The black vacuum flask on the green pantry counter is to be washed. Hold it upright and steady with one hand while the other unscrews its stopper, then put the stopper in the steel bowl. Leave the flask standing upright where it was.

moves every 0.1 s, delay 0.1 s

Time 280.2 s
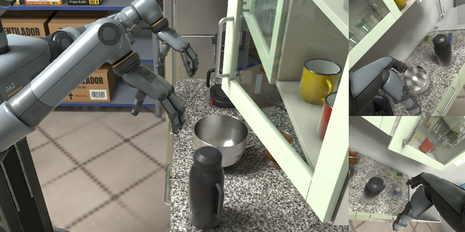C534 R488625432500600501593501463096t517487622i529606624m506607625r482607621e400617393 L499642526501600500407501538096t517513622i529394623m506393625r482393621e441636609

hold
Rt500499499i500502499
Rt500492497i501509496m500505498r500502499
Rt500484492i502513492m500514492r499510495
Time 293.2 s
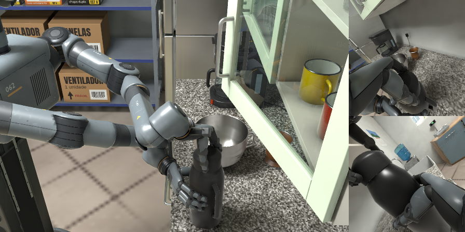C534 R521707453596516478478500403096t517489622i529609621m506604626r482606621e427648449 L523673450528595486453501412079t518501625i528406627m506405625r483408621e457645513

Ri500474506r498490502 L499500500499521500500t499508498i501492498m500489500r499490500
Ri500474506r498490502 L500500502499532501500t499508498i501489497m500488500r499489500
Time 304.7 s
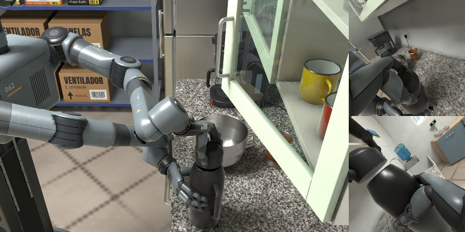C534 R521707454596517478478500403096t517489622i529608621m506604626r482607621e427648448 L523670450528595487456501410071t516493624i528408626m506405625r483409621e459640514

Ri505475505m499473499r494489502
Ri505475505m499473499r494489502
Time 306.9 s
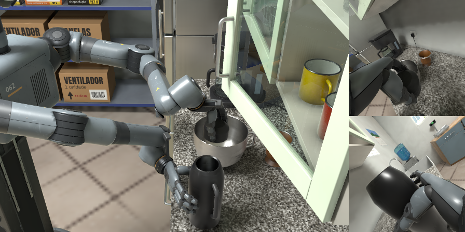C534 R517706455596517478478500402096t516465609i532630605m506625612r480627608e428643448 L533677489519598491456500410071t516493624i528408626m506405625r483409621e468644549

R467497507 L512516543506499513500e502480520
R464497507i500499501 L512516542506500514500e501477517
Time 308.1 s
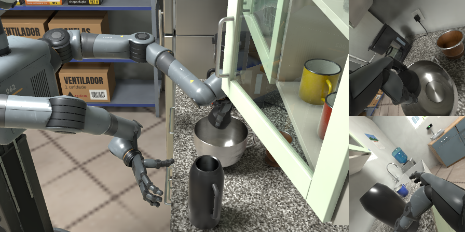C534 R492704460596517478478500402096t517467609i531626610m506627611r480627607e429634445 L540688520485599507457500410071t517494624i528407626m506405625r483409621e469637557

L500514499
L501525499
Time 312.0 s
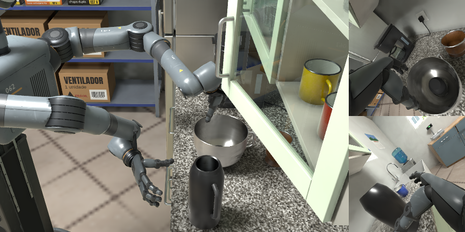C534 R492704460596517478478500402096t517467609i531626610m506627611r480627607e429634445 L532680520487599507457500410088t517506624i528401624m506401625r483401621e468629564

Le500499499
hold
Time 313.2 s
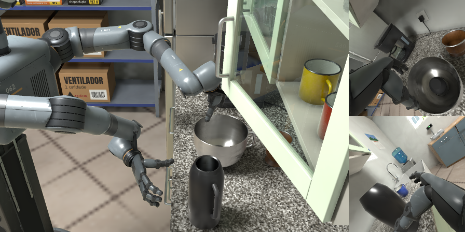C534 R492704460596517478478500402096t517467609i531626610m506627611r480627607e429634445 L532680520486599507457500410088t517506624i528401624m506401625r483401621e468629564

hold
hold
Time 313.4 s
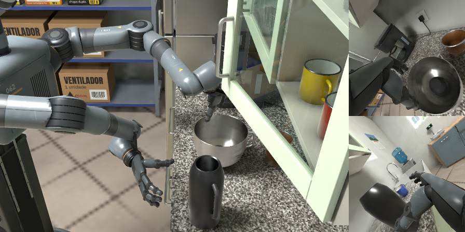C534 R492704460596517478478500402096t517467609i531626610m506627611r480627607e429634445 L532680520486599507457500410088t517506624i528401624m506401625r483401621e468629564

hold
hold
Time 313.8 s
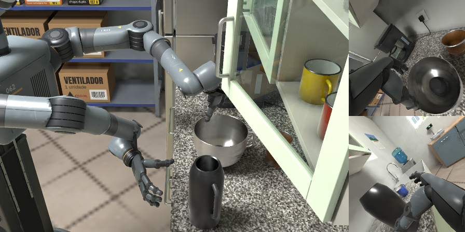C534 R492704460596517478478500402096t517467609i531626610m506627611r480627607e429634445 L532680520486599507457500410088t517506624i528401624m506401625r483401621e468629564

done
